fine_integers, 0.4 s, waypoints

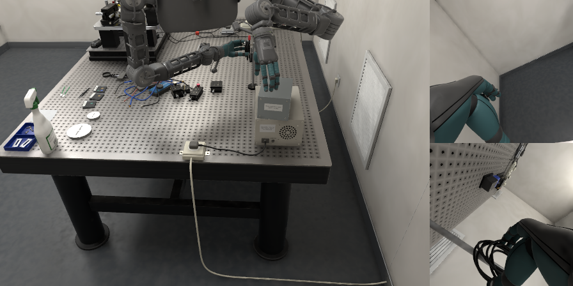R -140 266 211, 32 95 -1, -95 32 -1, 66, tips 15 8 125, 21 89 126, 4 88 125, -12 84 121. L 467 137 369, 0 0 -100, -100 0 0, 96, tips 15 12 123, 21 -106 124, 4 -106 125, -13 -107 122. Base. Camera 1498 -230 941, -78 15 -61, 21 98 -4
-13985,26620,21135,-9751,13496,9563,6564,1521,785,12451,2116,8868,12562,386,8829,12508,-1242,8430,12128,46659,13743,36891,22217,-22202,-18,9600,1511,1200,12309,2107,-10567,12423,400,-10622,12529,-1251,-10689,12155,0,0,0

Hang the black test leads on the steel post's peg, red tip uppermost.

-14113,26468,20148,-9768,13519,9545,5069,1555,3892,11953,2076,7015,12476,400,7695,12390,-1190,8056,12088,46647,13741,36880,22219,-22200,-21,9600,1512,1200,12309,2107,-10567,12423,401,-10622,12529,-1251,-10689,12155,20,-4,0
